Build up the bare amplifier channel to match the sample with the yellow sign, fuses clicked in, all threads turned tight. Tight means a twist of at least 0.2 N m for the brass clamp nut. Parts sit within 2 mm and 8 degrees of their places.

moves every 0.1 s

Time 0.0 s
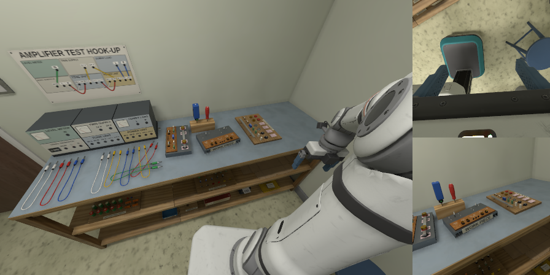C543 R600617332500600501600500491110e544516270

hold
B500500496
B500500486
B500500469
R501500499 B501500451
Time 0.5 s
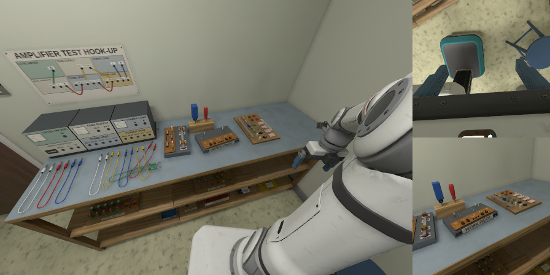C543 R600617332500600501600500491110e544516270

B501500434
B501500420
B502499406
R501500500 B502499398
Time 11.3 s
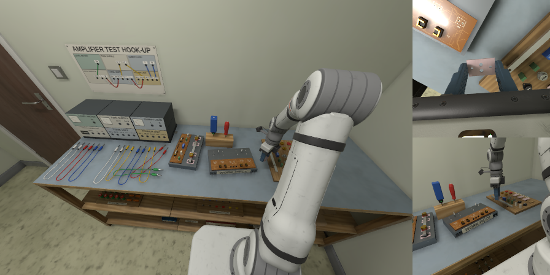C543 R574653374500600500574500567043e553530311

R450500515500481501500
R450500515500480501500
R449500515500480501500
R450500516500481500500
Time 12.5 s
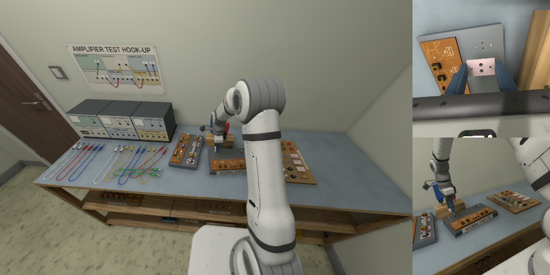C543 R510656394501600499497501600043e523538324

R491518503
R499512500
R500506500501500500500
hold
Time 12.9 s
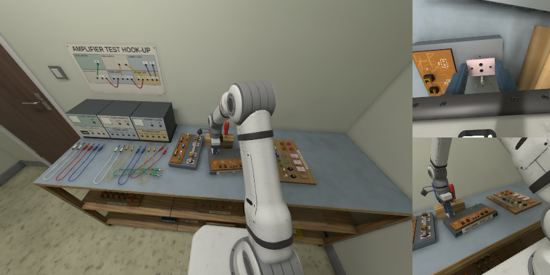C543 R507662395499600500494500600043e522541327

hold
hold
hold
R499500500
R498501499501500500500
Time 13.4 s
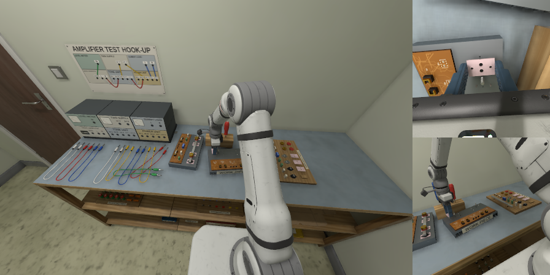C543 R507662395500600500494500600043e522541327

R498501499
R499501500
R500504500
R500506500
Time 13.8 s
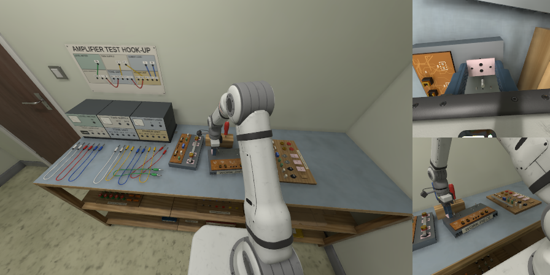C543 R507664395500600501493499600043e521542328

R500507500
R500507500
R500507500
R500507500
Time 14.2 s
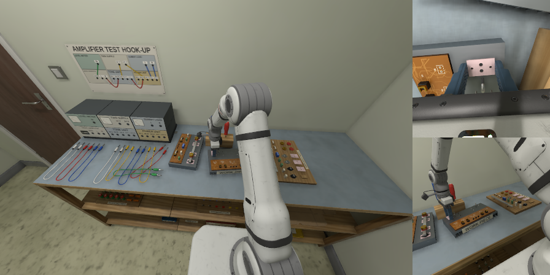C543 R507667395500600501494499600043e521543329

R500507500
R500507500
R500504500
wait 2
R500501500500500500510
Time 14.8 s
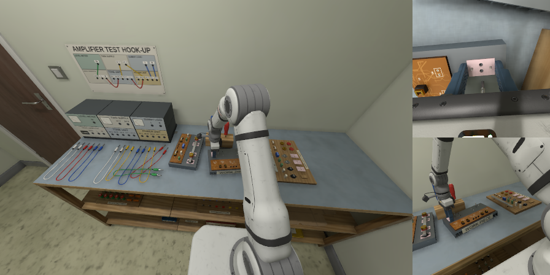C543 R507669395500600501494499600043e521545331

hold
hold
hold
hold
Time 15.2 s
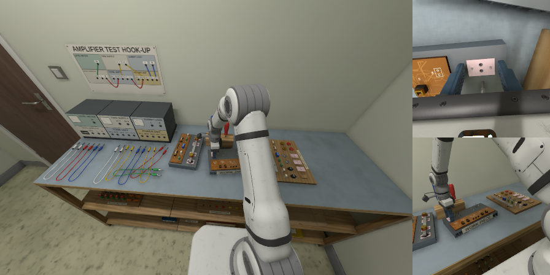C543 R506669395500600501493499600053e521545331

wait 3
R500494499
R500485499
R501471500
R506464499500502500503
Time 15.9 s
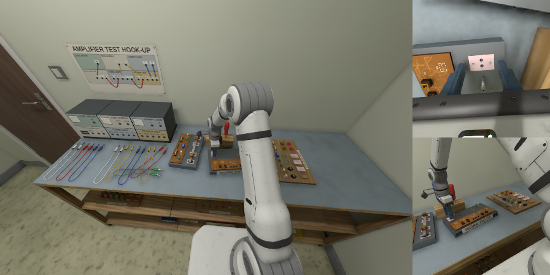C543 R507664395500600501493499600053e521541327

R524471495500509500500
R542483491500516500500
R552493490500520500500
R554498489500521500500
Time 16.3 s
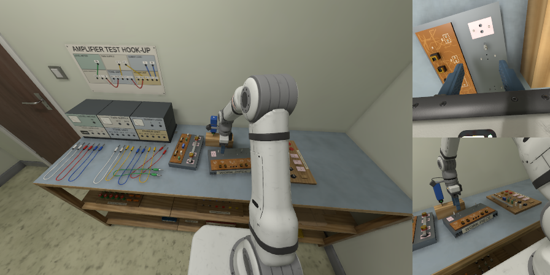C543 R519654392500600501510499599056e530535321

R554500488499521500500
R554499488499521499500
R554500489500521499500
R554500489500520499500
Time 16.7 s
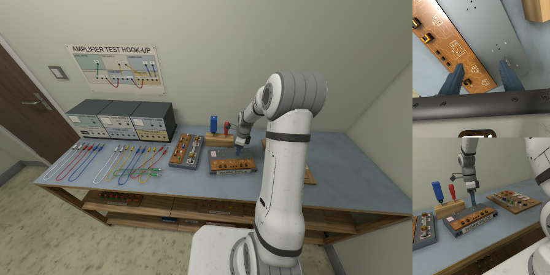C543 R546654387500600501545499589056e540533318

R555500489500520500500
R554500489499521500500
R554500489499521499500
R554500489500521499500
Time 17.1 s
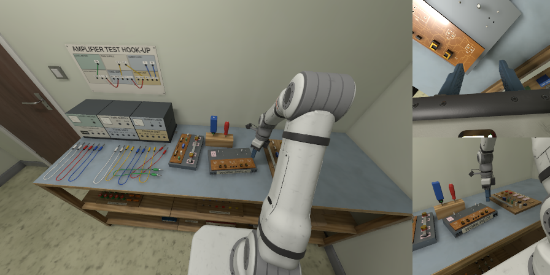C543 R567654383499600500568500574056e551533316

R554500489500521499500
R554500489500521499500
R554500489500521500500
R554499489500520500500
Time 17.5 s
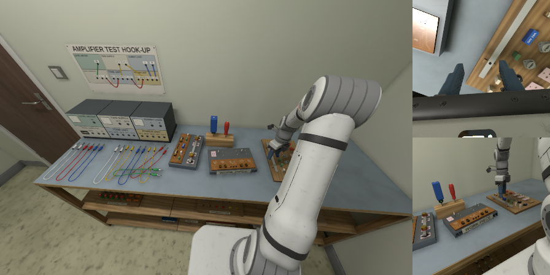C543 R591654378500600500587500548056e563535314

R554500488499520499500
R554501489499521499500
R554500489500521500500
R554501489500520500500
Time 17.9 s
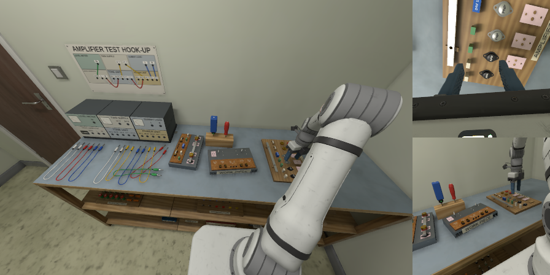C543 R618654372499600500599501515056e574539313

R549510490500519499500
R542520492500516499500
R525524495500510499500
R510521497
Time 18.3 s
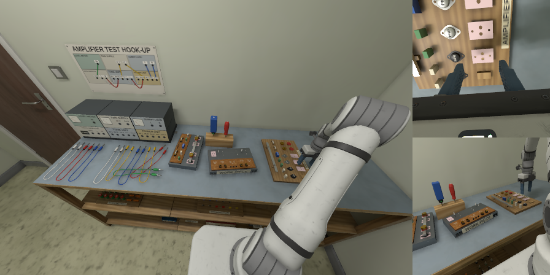C543 R635661368500600500600500492056e585546314

R501514499
R499506500500500500500
R499502500
hold
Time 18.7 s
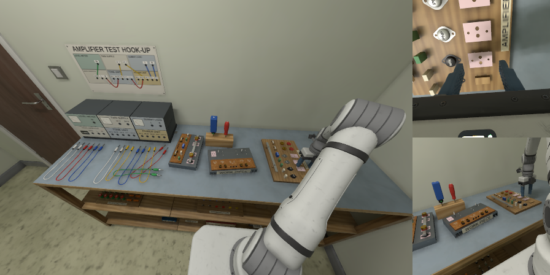C543 R636665368500600500600500491056e586548315

hold
hold
R500505500
R500510500
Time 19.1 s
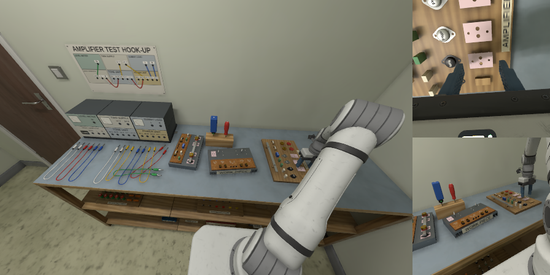C543 R636666368500600500600500491056e587549316

R499513500500500499500
R499512500501500499500
R499510500
R500507500
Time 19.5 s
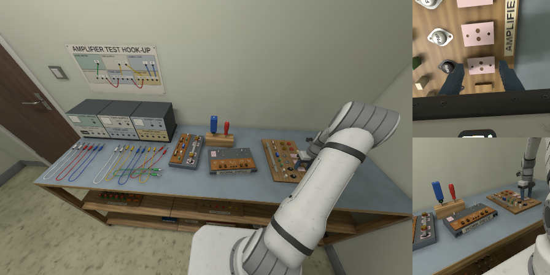C543 R636671368501600501600499491056e588551317

R500504500
hold
hold
R500499500500500500482
hold
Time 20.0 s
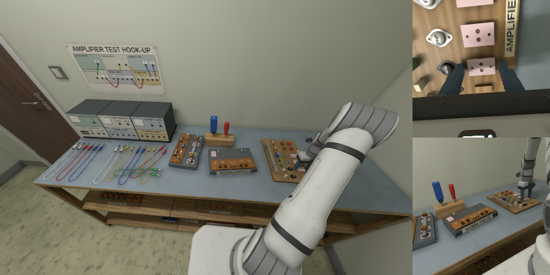C543 R636672368501600501600499491056e588551317

hold
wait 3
R500500500500500500494
hold
hold
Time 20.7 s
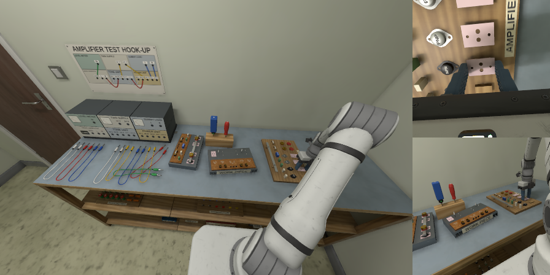C543 R636672368501600501600499491043e588551317

R500494500
R500486500
R500473500
R497464500500498500500
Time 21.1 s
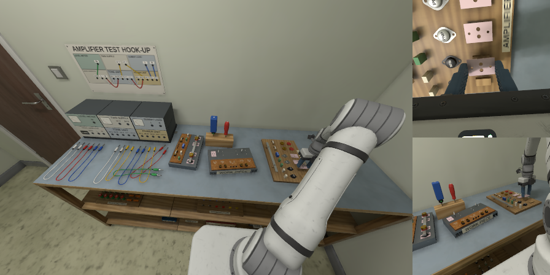C543 R636666368501600501600499491043e586548315

R483465504500492500500
R466473508500485500500
R453485511499480500500
R448495513499478501500
